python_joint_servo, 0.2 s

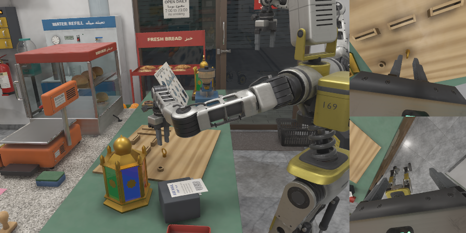R joints 154 38 -126 90 -43 101 -139, 388 -217 416, 0 0 -100, 0 -100 0, 110. L joints 63 61 -61 89 -103 95 28, 468 370 85, 0 0 -100, 6 -100 0, 28. Torso joints 465. Base. Camera -445 1040 603, 73 -59 -34, -64 -76 -5
right.servo_j([2.689, 0.655, -2.191, 1.569, -0.757, 1.763, -2.424])
right.gripper.move(0.110)
left.servo_j([1.097, 1.057, -1.060, 1.558, -1.800, 1.654, 0.488])
left.gripper.move(0.028)
torso.move(0.465)
base.move(0.000, 0.000, 0.000)

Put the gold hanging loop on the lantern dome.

left.servo_j([1.072, 1.053, -1.069, 1.549, -1.813, 1.621, 0.484])
